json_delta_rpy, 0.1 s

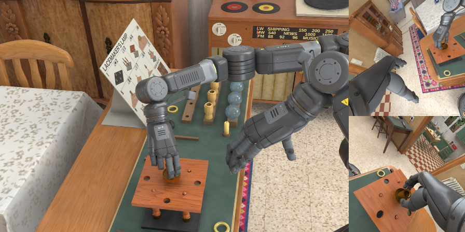R 566 17 194, -1 0 -100, -19 98 0, 32, tips 15 23 124, 24 70 125, 7 70 125, -10 40 66, -21 39 60. L 380 247 432, 0 0 -100, -100 0 0, 96, tips 15 12 123, 21 -106 124, 4 -106 125, -13 -107 122, -28 -104 102. Base. Camera 545 818 994, 0 -79 -61, -100 4 -6

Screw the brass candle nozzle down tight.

{"right": {"position": {"x": -0.1, "y": -0.4, "z": 0.1}}, "left": {"position": {"x": -0.3, "y": -0.5, "z": 0.2}}}
